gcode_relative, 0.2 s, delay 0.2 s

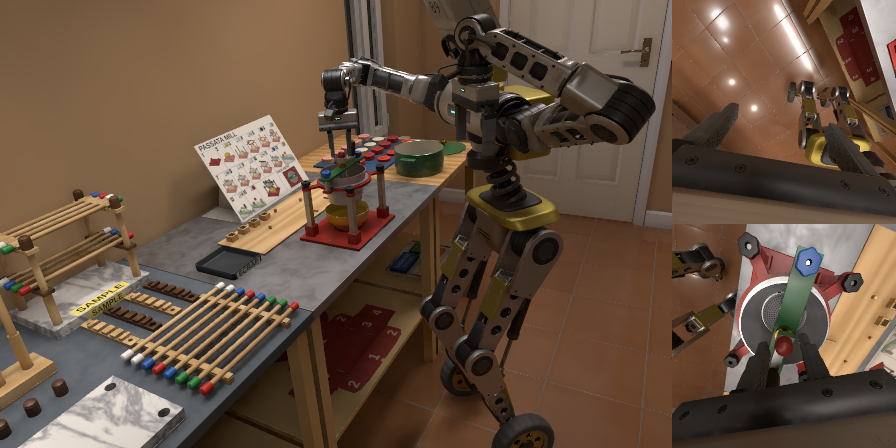R 380 -214 254, 0 0 -100, 96 -30 0, 37. L 240 299 391, 0 0 -100, -8 -100 0, 110. Base. Camera 762 1197 709, -21 -88 -43, -95 28 -10

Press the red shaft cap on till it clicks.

T1 G91 G1 X0.1 Y0.1 Z-4.8 A0.0 B0.0 C0.0 S0.3
